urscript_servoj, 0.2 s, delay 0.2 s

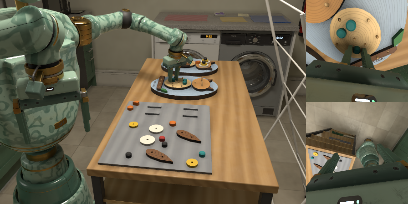R joints 128 52 -103 99 -112 121 -135, 481 -284 268, 1 0 -100, -65 -76 0, 110. L joints 92 93 -97 99 116 -100 10, 345 567 49, -10 6 -99, -46 -89 -1, 27. Torso joints 306. Base. Camera 912 -630 594, -44 77 -45, 87 49 -2
servoj([2.2336, 0.9039, -1.7913, 1.7208, -1.9594, 2.1121, -2.3589]) # right
rq_move(0) # right
servoj([1.6125, 1.6251, -1.6916, 1.7264, 2.0302, -1.7505, 0.1723]) # left
rq_move(193) # left
set_torso([0.306])
set_base([0.000, 0.000, 0.0000])

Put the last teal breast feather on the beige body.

servoj([2.2314, 0.9022, -1.7920, 1.7172, -1.9593, 2.1108, -2.3603]) # right
servoj([1.6470, 1.5887, -1.5926, 1.7778, 2.1364, -1.9145, 0.3157]) # left
set_base([0.000, 0.000, 0.0001])
